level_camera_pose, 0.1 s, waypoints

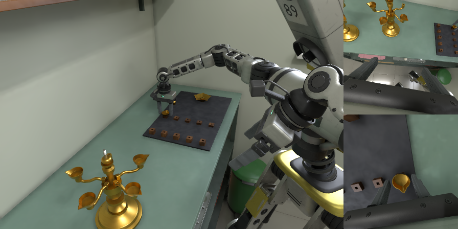R -55 626 1065, 0 100 0, -92 0 39, 52. L 150 338 410, -50 82 28, 50 0 87, 110. Base. Camera 665, -2 52 86, 100 3 0
R486656516500600500408500539052 L537585352450582528550500587110 B500500500

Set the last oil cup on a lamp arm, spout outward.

R486656516500600500407500538012
